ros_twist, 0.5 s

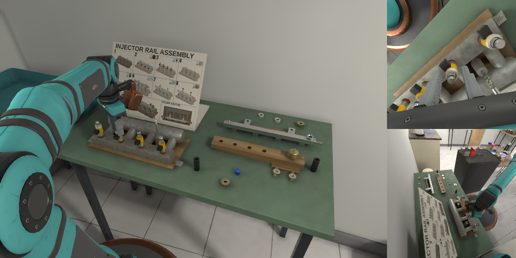R 289 321 98, 0 0 -100, -2 100 0, 36. Camera 50 -420 671, 48 62 -62, 78 -63 -3

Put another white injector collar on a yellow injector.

twist: {linear: {x: 0.060, y: -0.022, z: 0.089}, angular: {x: 0.00, y: 0.00, z: -0.11}}
gripper: {position: 0.040}
